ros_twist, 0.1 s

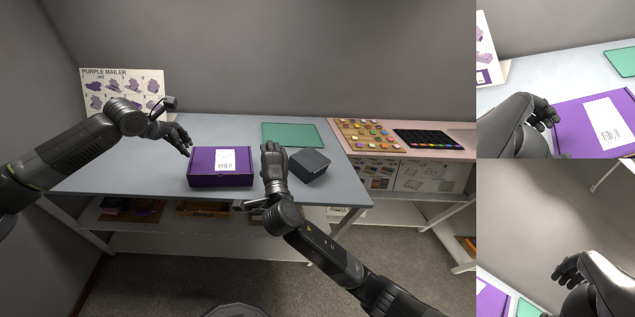R 520 -158 938, 83 -11 -55, 54 -7 84, 49, tips 15 15 124, 21 79 126, 4 79 125, -12 80 122, -27 82 109. L 591 90 948, -10 -45 -89, -99 -1 12, 46, tips 14 -17 125, 21 -77 125, 4 -77 126, -13 -78 122, -28 -80 110. Base. Head -8 40. Camera 113 -12 1347, 71 -11 -70, -14 -99 1

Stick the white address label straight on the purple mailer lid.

right_twist: {linear: {x: -0.001, y: 0.004, z: 0.001}, angular: {x: 0.00, y: 0.00, z: 0.00}}
right_gripper: {position: 0.049}
right_thumb: {thumb_x: 0.000, thumb_y: 0.000, thumb_z: 0.000}
right_index: {index_x: 0.000, index_y: 0.000, index_z: 0.000}
right_middle: {middle_x: 0.000, middle_y: 0.000, middle_z: 0.000}
right_ring: {ring_x: 0.000, ring_y: 0.000, ring_z: 0.000}
right_little: {little_x: 0.000, little_y: 0.000, little_z: 0.000}
left_twist: {linear: {x: -0.058, y: 0.136, z: 0.028}, angular: {x: 0.24, y: -0.15, z: -0.06}}
left_gripper: {position: 0.055}
left_thumb: {thumb_x: 0.010, thumb_y: 0.056, thumb_z: 0.000}
left_index: {index_x: 0.000, index_y: -0.053, index_z: 0.000}
left_middle: {middle_x: 0.000, middle_y: -0.055, middle_z: 0.000}
left_ring: {ring_x: 0.000, ring_y: -0.054, ring_z: -0.001}
left_little: {little_x: 0.001, little_y: -0.035, little_z: 0.000}
cmd_vel: {linear: {x: 0.000, y: 0.000}, angular: {z: 0.00}}
head: {pan: 0.00, tilt: 0.00}
